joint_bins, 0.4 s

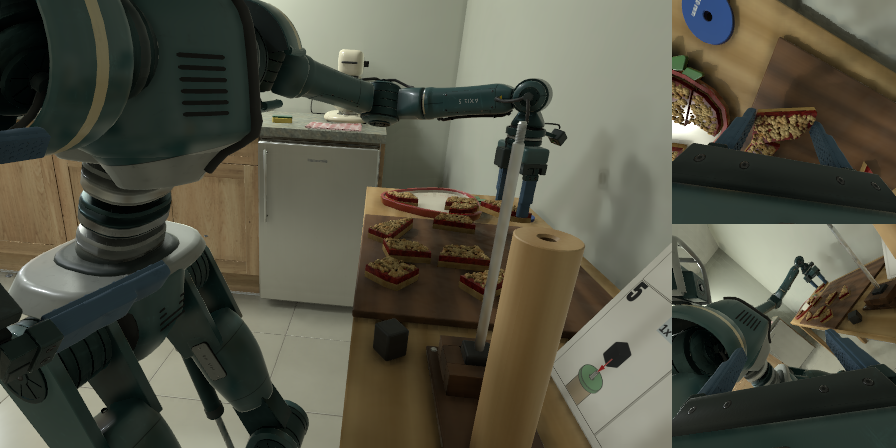R joints -32 24 60 129 -35 103 -22, 181 -292 221, 17 98 0, 79 -14 -60, 110. L joints 65 52 -56 76 -109 98 40, 529 394 74, 1 1 -100, 38 -93 0, 76. Torso joints 405. Base. Camera 397 -499 314, -23 91 -34, 96 26 5

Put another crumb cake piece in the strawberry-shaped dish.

128 128 128 128 128 128 128 255 120 154 130 150 141 125 74 167 128 128 128 128
